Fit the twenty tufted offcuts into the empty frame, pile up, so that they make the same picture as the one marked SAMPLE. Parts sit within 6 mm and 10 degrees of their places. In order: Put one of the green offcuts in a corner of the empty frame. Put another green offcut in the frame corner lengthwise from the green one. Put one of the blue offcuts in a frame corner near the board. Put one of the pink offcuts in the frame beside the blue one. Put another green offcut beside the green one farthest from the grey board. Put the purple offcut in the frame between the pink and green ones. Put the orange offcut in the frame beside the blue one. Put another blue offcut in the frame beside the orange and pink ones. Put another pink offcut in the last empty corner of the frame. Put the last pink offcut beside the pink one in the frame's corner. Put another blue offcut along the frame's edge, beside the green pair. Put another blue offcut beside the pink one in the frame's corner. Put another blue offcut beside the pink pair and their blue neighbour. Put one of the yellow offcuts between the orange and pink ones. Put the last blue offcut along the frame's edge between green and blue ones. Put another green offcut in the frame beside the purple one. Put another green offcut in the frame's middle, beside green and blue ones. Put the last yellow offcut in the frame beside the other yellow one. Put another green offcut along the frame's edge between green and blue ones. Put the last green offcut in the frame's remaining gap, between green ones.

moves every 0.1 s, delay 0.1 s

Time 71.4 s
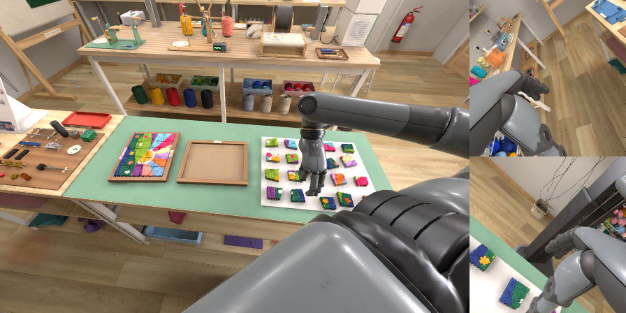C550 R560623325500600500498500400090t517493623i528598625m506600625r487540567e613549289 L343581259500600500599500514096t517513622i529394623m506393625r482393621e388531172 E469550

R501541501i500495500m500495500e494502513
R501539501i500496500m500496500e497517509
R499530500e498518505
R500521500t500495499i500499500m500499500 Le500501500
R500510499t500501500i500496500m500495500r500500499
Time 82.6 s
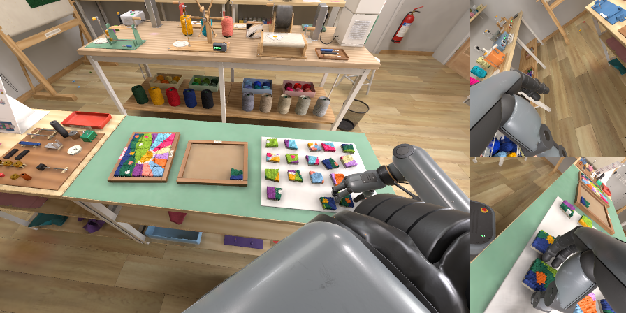C550 R604651321501600499401501512050t517514624i527580625m506581625r487540566e608585240 L343581259500600500599500514096t517513622i529394623m506393625r482393621e388530172 E469550

hold
Rt500503500i500497500m500496499
Rt500509500i499491500m500491500
Rt500502500i500499500m500499500
Rt500506500i500498500m500498500r500500498
Rt501509499i500497500m500497499r500500497
Rt501511498i500495499
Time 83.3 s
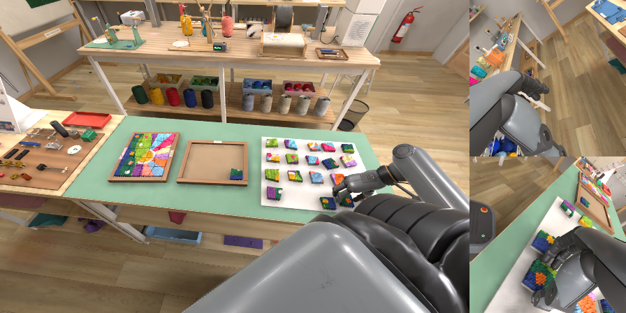C550 R604651321501600499401501512045t516516624i526578625m506578625r487540567e608585240 L343581259500600500599500514096t517513622i529394623m506393625r482393621e388530172 E469550

R500499499t501511498i499493499m500493498r500500497
R500493499r500500497
R499487500r500500497
R492485502500502500500m500494499r500500497
R483486503500505501500
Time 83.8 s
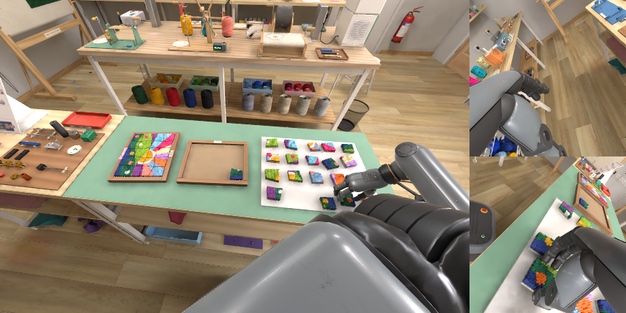C550 R604648321501600499401501512042t517518623i526577625m506577624r487540562e608584239 L343581259500600500599500514096t517513622i529394623m506393625r482393621e388530172 E469550

R471487505500508501500r500500497e492509490
R460488508500511500500e486517489
R449492510500515500500e484517490
R442497512500517500500r500501499e486514492
R443500517501517500500e489515500
